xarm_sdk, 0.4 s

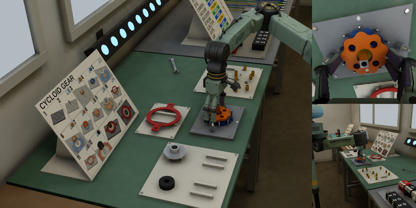R 620 -1 37, 0 0 -100, 44 90 0, 97. Base. Camera 679 1383 912, 10 -85 -52, -99 -8 -6
arm.set_servo_cartesian([619.7, -1.2, 36.7, 179.9, 0.0, 154.2])
arm.set_gripper_position(689)
base.move(0.0, 0.0, 0.0)

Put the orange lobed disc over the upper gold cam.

arm.set_servo_cartesian([619.8, -1.4, 28.9, 179.9, 0.0, 154.2])
arm.set_gripper_position(644)
base.move(0.0, -0.1, 0.0)
